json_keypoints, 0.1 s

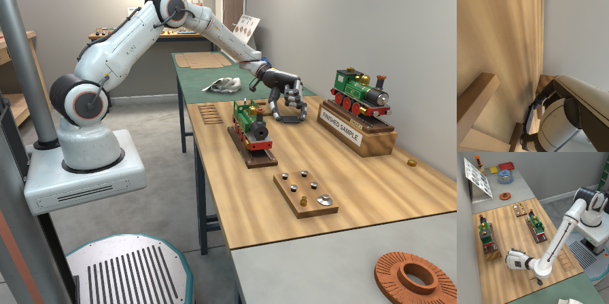R 725 -42 865, -34 -75 -57, 90 -42 3, 40, tips 18 24 176, 22 108 178, 9 62 90, -14 59 81, -31 59 73. Base. Camera 89 -829 1260, 39 79 -48, 90 -44 1
{"arm": {"points": [765.0, 48.2, 933.0, 697.7, -29.1, 863.9, 751.7, -54.5, 865.4], "thumb": [18.2, 24.4, 176.4], "index": [21.7, 108.4, 177.8], "middle": [9.1, 62.4, 89.9], "ring": [-14.0, 58.9, 80.7], "little": [-30.9, 59.1, 73.4]}, "base": [0.0, 0.0, 0.000]}

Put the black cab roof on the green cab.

{"arm": {"points": [764.6, 48.6, 931.2, 697.3, -28.9, 862.1, 751.8, -54.4, 863.9], "thumb": [20.9, 24.4, 176.3], "index": [22.1, 109.1, 177.8], "middle": [9.1, 62.3, 89.8], "ring": [-14.2, 58.9, 80.4], "little": [-30.1, 58.6, 74.0]}, "base": [0.1, 0.1, 0.000]}
